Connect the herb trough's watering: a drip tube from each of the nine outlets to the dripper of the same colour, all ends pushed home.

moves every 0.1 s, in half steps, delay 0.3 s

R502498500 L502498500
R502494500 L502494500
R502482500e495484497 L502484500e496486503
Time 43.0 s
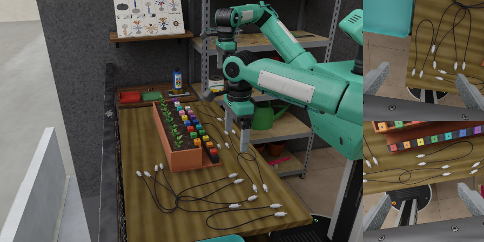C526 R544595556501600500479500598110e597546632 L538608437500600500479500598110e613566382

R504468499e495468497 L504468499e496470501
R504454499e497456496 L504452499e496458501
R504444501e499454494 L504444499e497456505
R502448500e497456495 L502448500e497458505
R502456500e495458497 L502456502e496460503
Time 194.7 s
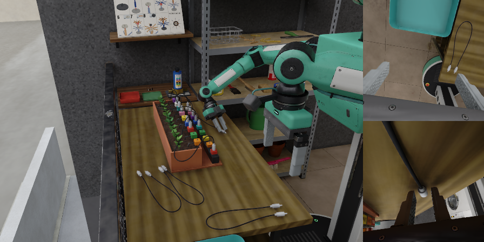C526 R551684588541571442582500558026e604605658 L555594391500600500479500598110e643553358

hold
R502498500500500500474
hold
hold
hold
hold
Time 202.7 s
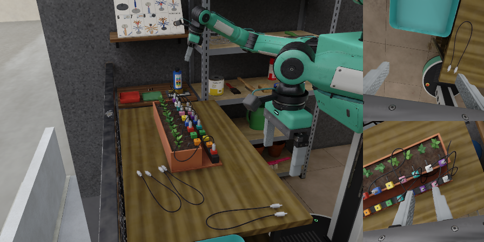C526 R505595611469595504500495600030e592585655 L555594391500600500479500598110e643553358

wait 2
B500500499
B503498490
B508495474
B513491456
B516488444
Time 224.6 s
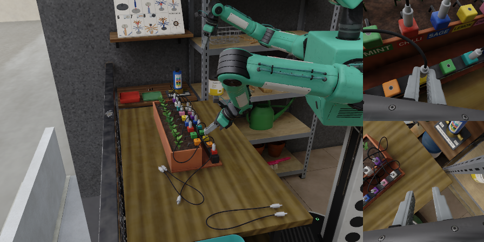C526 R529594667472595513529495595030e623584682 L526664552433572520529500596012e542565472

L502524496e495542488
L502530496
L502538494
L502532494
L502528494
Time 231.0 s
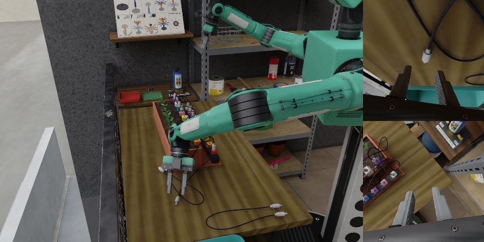C526 R529594667472595513529495595030e624584682 L492676459490581442598500482040e546581428

L502532500
L502524498
L504514498
hold
L502500498500500502500
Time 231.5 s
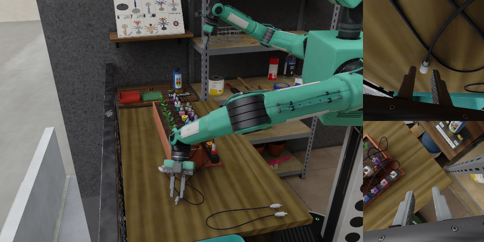C526 R529594667472595513529495595030e624584682 L493682461490581442598499482025e546585430

hold
hold
L502498498500500500475
hold
hold
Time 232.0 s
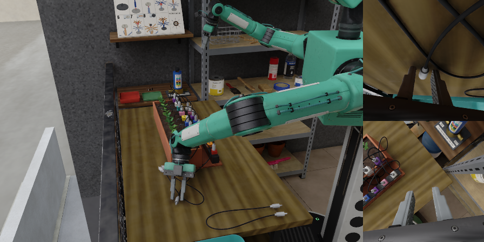C526 R529594667472595513529495595030e624584682 L493684461489581442598500482025e546586431

hold
hold
hold
L502476504508494505500
Re494502498 L503450512517488509500e506468477
Re494500498 L504418520523482512500e511450465
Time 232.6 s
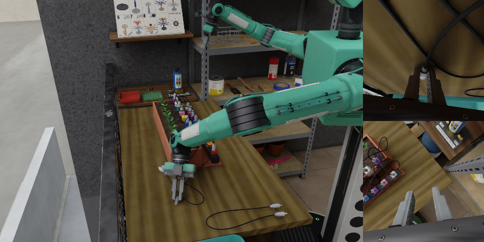C526 R529594667472595513529495595030e624584682 L493684460489581442598500482012e546586431

L504398526525478516500e517446459
L502386530529478518500e522448452
L502388530529478518500e523450458
L502386530529478516500
L502386530529476516500
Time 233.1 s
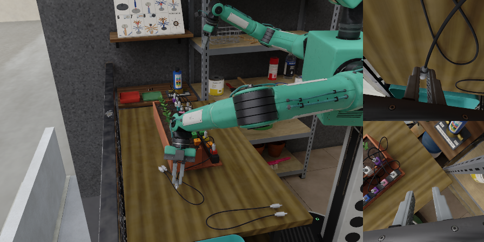C526 R529593667472595513529495595030e624584682 L493666465487588455599513497012e548576423

L503390538529476518500
L504400550527478518500e513464489
L506426576527478516500e499476510
L510456602529478516500e484490531
L511482618529478518500e475502544
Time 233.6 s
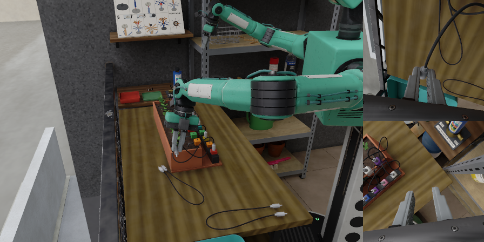C526 R529594667472595513529495595030e624584682 L494637475480595476594526522012e555565412

L509492620529478518500e472508552
L511498620529478518500e472512554
L511498620529478518500e472514558
L511496618529478518500e473516562
L511496618529478518500e473518568
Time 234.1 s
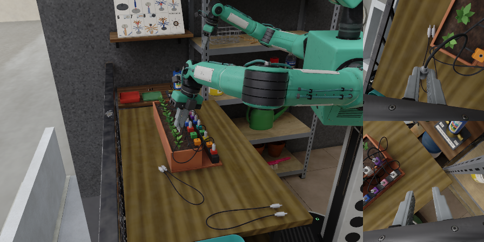C526 R529594667473595513529495595030e624584682 L496629503468595495583531547012e552561419

L511496618529478518500e475516572
L511496618529478518500e478516576
L509494618529478518500e480518582
L511494618529478518500e482524586
L511496618530478520500e485532595
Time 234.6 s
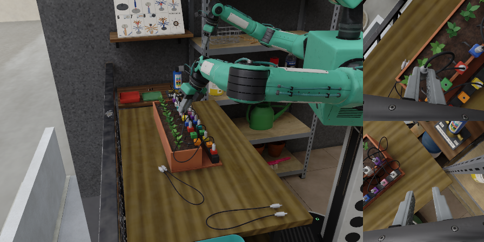C526 R529594667473595513529495595030e624584682 L498628535453587511566527570012e545565436

L511502614530478520500e489536597
Re496502498 L508528602529478518500e495548589
Re494502498 L506552584529478518500e498564580
Re494502498 L504570554527478518500e502576556
L502568526525482516500e504574532
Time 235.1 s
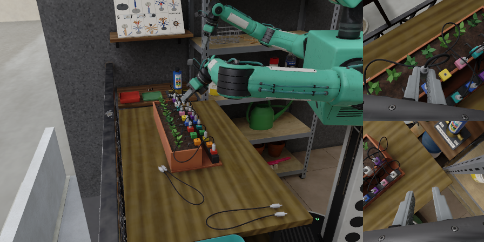C526 R529593667472595513529495595030e624583682 L500628566436574521546515587012e541571459

Re494504500 L501554508519486511500e505558518
L502532502513492507500e503532514
L502514500e502520506
Re492502497 Le500504506
L502498496
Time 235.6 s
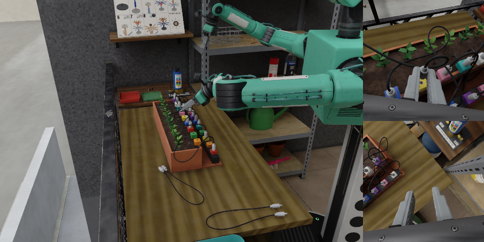C526 R529594667472595513529495595030e624583682 L501644577424561524530501595012e541587472

hold
hold
hold
hold
L502498496
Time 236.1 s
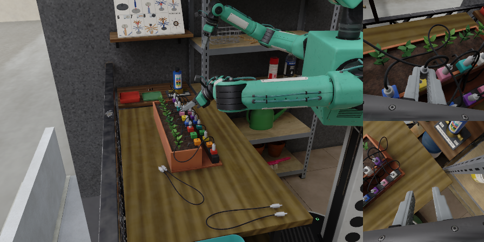C526 R529594667472595513529495595030e624584682 L501645577423560524530500595012e541589473

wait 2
L502498498
hold
L502504498
L504512500
L506518500
L504516500
L502512498500498500500
L502512498
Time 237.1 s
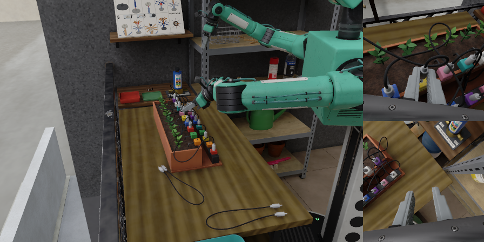C526 R529594667472595513529495595030e624584682 L501647577423559524530500595012e542589473

L502514496
L502518496
L502528496
L500540496
L500546496e504522506
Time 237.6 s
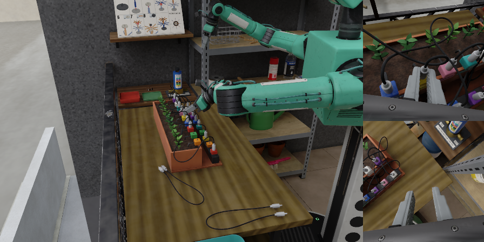C526 R529593667472595513529495595030e623584682 L501651577423559524529500596012e542592474

L500538496e502512506
L500526496e500502506
L502506498
L502494498
L502492498
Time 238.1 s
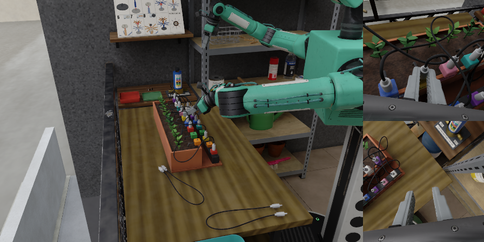C526 R530593667472595514529495595030e623584682 L501652577420556524529500596012e542594474

hold
hold
hold
L502494498500500502518
hold
